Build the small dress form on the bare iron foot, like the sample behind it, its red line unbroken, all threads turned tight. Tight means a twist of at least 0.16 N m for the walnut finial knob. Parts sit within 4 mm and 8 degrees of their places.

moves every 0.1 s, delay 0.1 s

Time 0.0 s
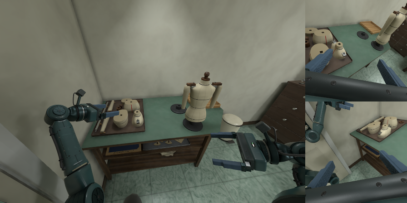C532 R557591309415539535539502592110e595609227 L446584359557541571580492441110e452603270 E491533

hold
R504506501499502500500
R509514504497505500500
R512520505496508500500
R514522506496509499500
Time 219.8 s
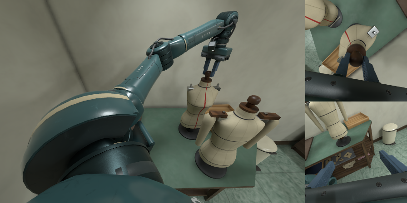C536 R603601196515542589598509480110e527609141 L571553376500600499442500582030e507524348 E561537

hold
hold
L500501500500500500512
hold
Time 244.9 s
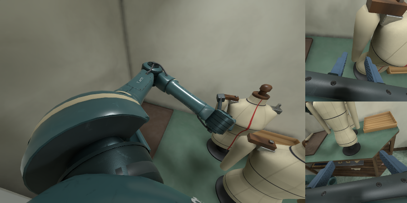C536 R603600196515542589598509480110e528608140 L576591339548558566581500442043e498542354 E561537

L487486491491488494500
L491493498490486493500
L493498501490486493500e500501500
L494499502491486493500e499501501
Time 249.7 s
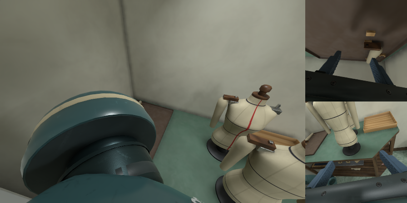C536 R603601196515542589598509480110e528609140 L459643395533572561416493553072e431603287 E561537

L478511510502492494500
L489506505501495497500
L497502501
L500500500500500500500
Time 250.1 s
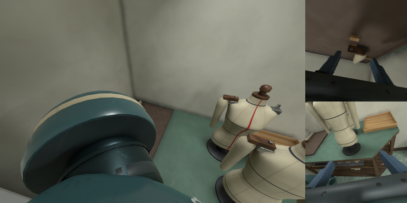C536 R603601196515542589598509480110e528609140 L449648399531567567409501542072e433605287 E561537

hold
hold
L504509509
L508519518501500500500
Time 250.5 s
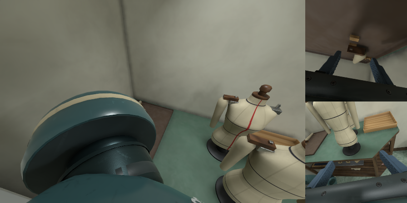C536 R603601196515542589598509480110e528609140 L449648399531567567409501542072e433605287 E561537

L509521520
L508517517
L506513513
L505510510
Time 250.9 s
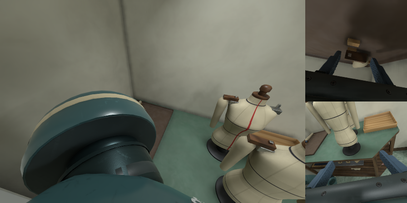C536 R603601196515542589598509480110e528609140 L452656407532566568409501542072e438606296 E561537

L502506505
hold
hold
hold
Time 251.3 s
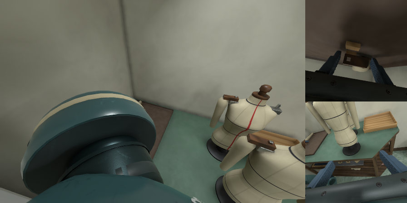C536 R603601196515542589598509480110e528609140 L454659410531566568409500542072e440607299 E561537

L500500500500500500460
L500500500500500500460
L500500500500500500460
L500500500500500500460
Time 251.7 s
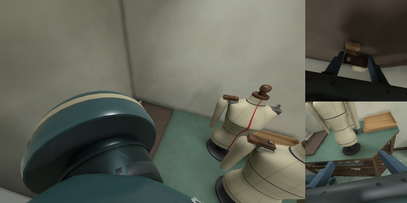C536 R603601196515542589598509480110e528609140 L454658410531566568409500542056e440607299 E561537

L500500500500500500490
L500500500500500500490
L500500500500500500490
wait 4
L500488500
L502476499500500501500
L508472494500502504500
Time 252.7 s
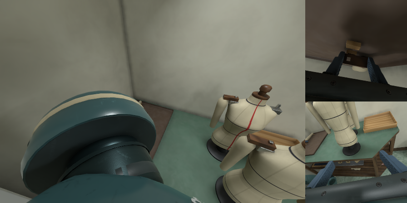C536 R603601196515542589598509480110e528609140 L454657409531566568409500542055e439606298 E561537

L515475488500504508500
L516480487501506512500
L514485489500508515500
L513488490499510515500
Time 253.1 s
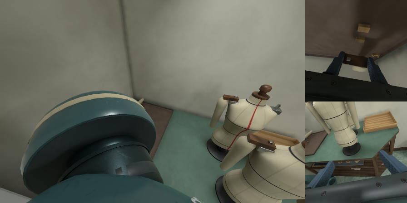C536 R603601196515542589598509480110e528609140 L459646405527570566412489547055e436606294 E561537

L512489491500510515500
L512490490499510515500e490492504
L512489490499510515500e489490506
L514488489499511514500
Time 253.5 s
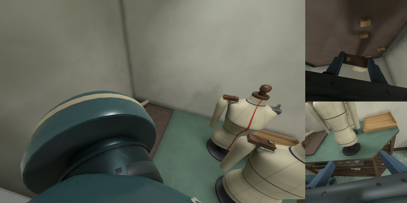C536 R603601196515542589598509480110e528609140 L464641401519577562425471559055e432603295 E561537

L515488488498511514500
L516487487497511514500
L517486487497512513500
L518486486498512513500
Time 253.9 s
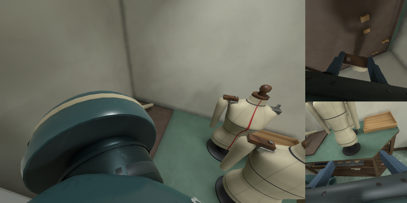C536 R603601196515542589598509480110e528609140 L471635395511582556444458572055e429599299 E561537

L519486485497512512500e493487517
L521485485497513512500
L522484484497514512500
L523483483496514511500
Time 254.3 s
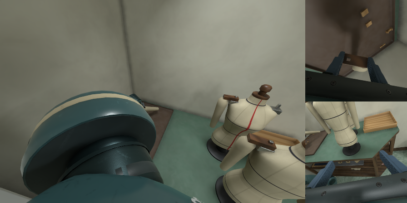C536 R603601196515542589597509480110e528609140 L479629389505586551468453582055e426593306 E561537

L524483483496514510500
L526482482496514510500
L527482481496514510500e508483529
L529481481496514509500e511481531
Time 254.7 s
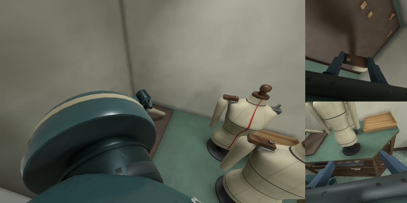C536 R603601196515542589598509480110e528609140 L490621381500589545496455589055e427587317 E561537

L530481480496515508500e514481531
L531480479496516508500
L532480478496516508500
L533480478496516507500
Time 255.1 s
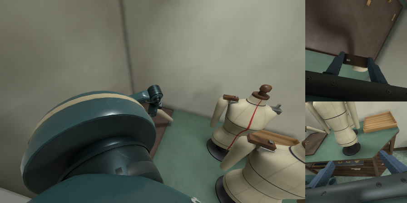C536 R603601196515542589598509480110e528609140 L503613372497592540523461589055e434578331 E561537

L533480478496515506500
L531481480497514505500
L529483482497513503500e528490517
L528485482497512503500e530495514
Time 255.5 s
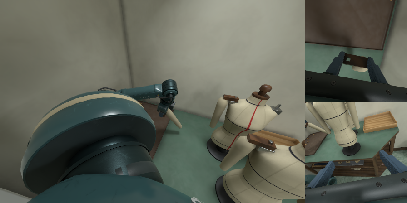C536 R603601196515542589598509480110e528609140 L517604362496593536547470583055e446569344 E561537

L529484482498513503500e534500511
L531483482499513503500e537504509
L531483481498513503500e537496510
L533482480498514502500e536485511
